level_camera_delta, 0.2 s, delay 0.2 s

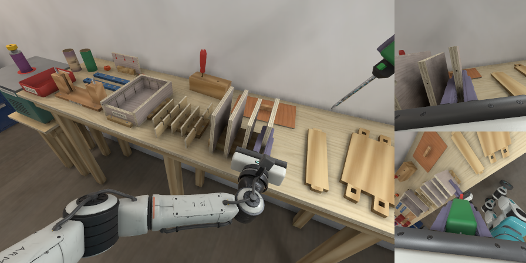R 324 117 299, -36 92 15, 27 26 -93, 42. L 216 400 425, 42 0 91, 91 0 -42, 12. Base. Head 0 43. Camera 497, 0 68 73, 100 0 0

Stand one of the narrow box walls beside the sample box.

R500499499500500500490 L495420491500500500488 B500500500 E501500
